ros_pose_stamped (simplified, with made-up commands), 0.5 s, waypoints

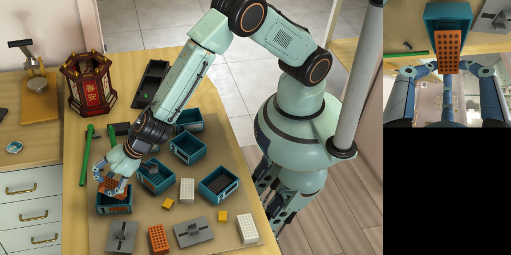R 622 190 124, 58 -8 -81, 53 80 30, 31, tips 0 -27 147, 26 17 147, -9 7 140. Base. Camera 524 940 1046, -14 -70 -70, -98 19 1
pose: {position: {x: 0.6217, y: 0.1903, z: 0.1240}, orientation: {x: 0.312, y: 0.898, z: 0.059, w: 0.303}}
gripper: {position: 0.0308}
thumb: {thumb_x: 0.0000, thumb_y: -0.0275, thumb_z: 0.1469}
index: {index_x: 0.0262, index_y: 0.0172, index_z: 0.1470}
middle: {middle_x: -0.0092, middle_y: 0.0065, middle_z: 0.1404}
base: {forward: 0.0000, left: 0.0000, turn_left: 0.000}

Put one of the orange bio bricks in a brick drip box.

pose: {position: {x: 0.6210, y: 0.1902, z: 0.0851}, orientation: {x: 0.316, y: 0.898, z: 0.058, w: 0.301}}
gripper: {position: 0.0157}
thumb: {thumb_x: 0.0000, thumb_y: -0.0120, thumb_z: 0.1410}
index: {index_x: 0.0117, index_y: -0.0032, index_z: 0.1379}
middle: {middle_x: -0.0082, middle_y: 0.0075, middle_z: 0.1404}
base: {forward: 0.0000, left: -0.0001, turn_left: 0.000}
